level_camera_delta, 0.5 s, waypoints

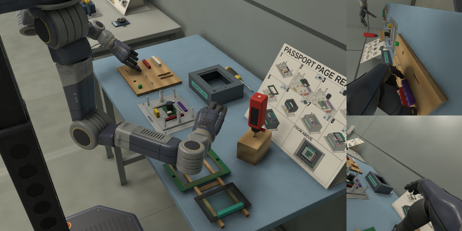R 69 697 888, 22 74 63, 25 -67 70, 96, tips 15 -12 123, 21 106 124, 4 106 125, -13 107 122, -28 104 102. L -221 815 1521, 61 74 29, -43 0 90, 50, tips 15 -2 124, 15 -92 125, 6 -43 75, -10 -40 67, -21 -39 60. Base. Camera 845, -3 59 81, 100 6 0

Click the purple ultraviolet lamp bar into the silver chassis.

R500500500t500500500 L500500500500500500473t501466496i502536495m500500498r500500498l500500497 B500500500
